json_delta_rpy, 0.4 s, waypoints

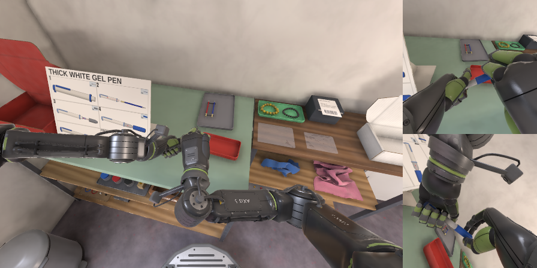R 429 9 156, 74 -26 -62, 67 27 69, 10, tips 15 34 124, 24 60 126, 7 59 125, -10 43 56, -22 41 51. L 414 56 81, -16 -61 -78, -98 2 18, 0, tips 54 -100 78, 23 -47 60, 5 -47 59, -12 -46 58, -29 -46 56. Base. Head 0 49. Camera 100 1 570, 66 0 -76, 0 -100 0

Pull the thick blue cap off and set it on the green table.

{"right": {"position": {"x": -0.2, "y": -7.0, "z": 2.4}, "grip": 0.00, "thumb": {"thumb_x": -0.1, "thumb_y": 15.8, "thumb_z": -5.0}, "index": {"index_x": -1.9, "index_y": -8.5, "index_z": -3.2}, "middle": {"middle_x": -0.9, "middle_y": -9.9, "middle_z": -4.9}, "ring": {"ring_x": -0.3, "ring_y": -0.5, "ring_z": -0.3}, "little": {"little_x": 0.4, "little_y": 0.0, "little_z": -0.1}}, "left": {"position": {"x": 0.4, "y": 0.5, "z": 0.3}, "rotation": {"roll": -0.1, "pitch": 0.2, "yaw": 0.1}, "thumb": {"thumb_x": 0.6, "thumb_y": 0.0, "thumb_z": 0.1}, "index": {"index_x": 0.0, "index_y": -1.0, "index_z": -3.0}, "middle": {"middle_x": 0.0, "middle_y": -0.7, "middle_z": -3.6}, "ring": {"ring_x": -0.7, "ring_y": -0.5, "ring_z": -4.0}, "little": {"little_x": -1.0, "little_y": 0.0, "little_z": -1.5}}, "head": {"pan": 0.0, "tilt": -0.1}}
